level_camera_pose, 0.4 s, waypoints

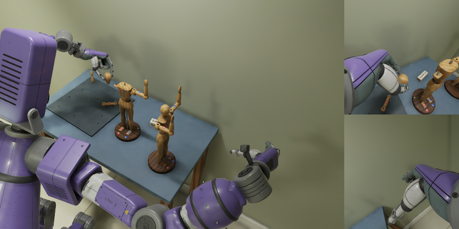R 289 735 589, -22 57 79, 96 0 27, 96, tips 15 -12 123, 21 106 124, 4 106 125, -13 107 122. L -228 844 1049, 40 81 -43, -72 0 -69, 13, tips 15 -27 124, 15 -66 125, 7 -45 62, -10 -43 56. Base. Camera 1094, 4 71 70, 100 -6 0
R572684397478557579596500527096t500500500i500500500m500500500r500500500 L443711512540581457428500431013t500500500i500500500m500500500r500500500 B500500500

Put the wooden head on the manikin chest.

L455689497541581458429500430000t502476492i504525491
